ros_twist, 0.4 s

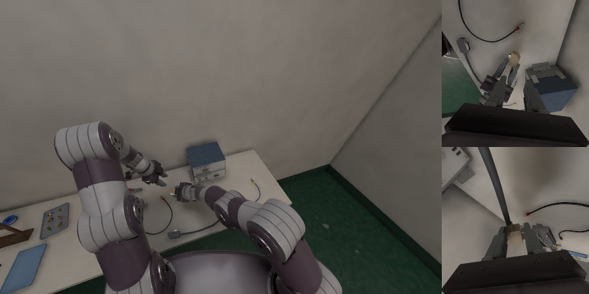R 474 261 113, 39 64 -66, -89 9 -45, 36. L 459 296 249, 21 -24 -95, 98 9 19, 38. Base. Camera 26 4 891, 73 1 -69, 2 -100 0

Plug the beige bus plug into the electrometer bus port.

right_twist: {linear: {x: 0.000, y: -0.009, z: 0.042}, angular: {x: -0.09, y: -0.49, z: 0.04}}
right_gripper: {position: 0.026}
left_twist: {linear: {x: 0.004, y: -0.008, z: 0.001}, angular: {x: 0.00, y: 0.00, z: -0.01}}
left_gripper: {position: 0.038}
cmd_vel: {linear: {x: 0.000, y: 0.000}, angular: {z: 0.000}}
